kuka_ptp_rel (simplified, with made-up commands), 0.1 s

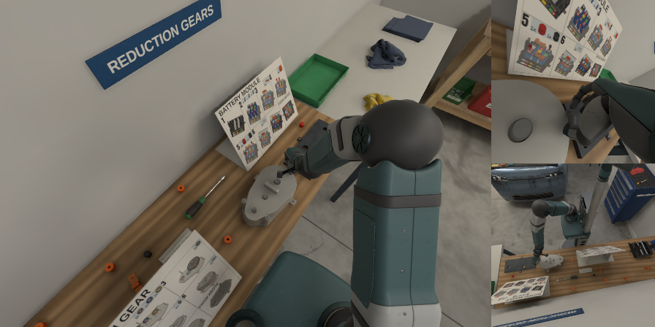R joints -41 44 118 -20 0, 450 353 75, 1 1 -100, 76 65 2, 4, tips 16 33 106, 21 59 108, 7 44 72. Torso joints 765. Base. Head 38 59. Camera -7 215 841, 40 32 -86, 62 -79 0

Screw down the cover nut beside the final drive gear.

GRIP(0.3)
SET_index({index_x -0.5, index_y -1.1, index_z -0.2})
